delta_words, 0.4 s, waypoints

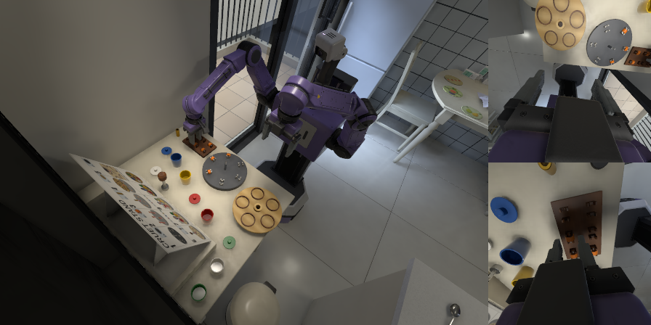R -125 824 754, 0 100 0, 63 0 77, 33. L 192 561 527, 0 100 0, -74 0 68, 94. Base. Camera 885, 11 79 61, 99 -14 0

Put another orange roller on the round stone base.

R right 1 down 32 tipaway 0 L right 0
